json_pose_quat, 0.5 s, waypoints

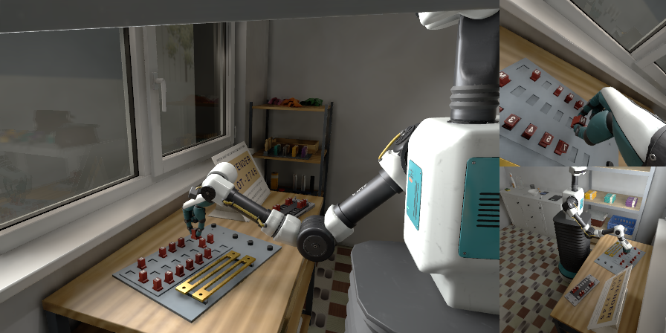R 632 -276 94, 0 0 -100, 93 -36 0, 6, tips 15 30 124, 16 57 126, 7 43 70, -10 41 62, -22 40 56. Base. Camera 254 582 544, 22 -94 -25, -97 -23 2
{"arm": {"position": [0.632, -0.276, 0.094], "rotation": [0.001, -0.826, -0.564, -0.001], "gripper": 0.006, "thumb": [0.015, 0.030, 0.124], "index": [0.016, 0.057, 0.126], "middle": [0.007, 0.043, 0.070], "ring": [-0.010, 0.041, 0.062], "little": [-0.022, 0.040, 0.056]}, "base": [0.000, 0.000, 0.000]}

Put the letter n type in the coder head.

{"arm": {"position": [0.538, -0.467, 0.096], "rotation": [0.004, -0.830, -0.558, 0.001], "gripper": 0.000, "thumb": [0.016, 0.034, 0.123], "index": [0.017, 0.053, 0.125], "middle": [0.007, 0.043, 0.069], "little": [-0.021, 0.040, 0.056]}}
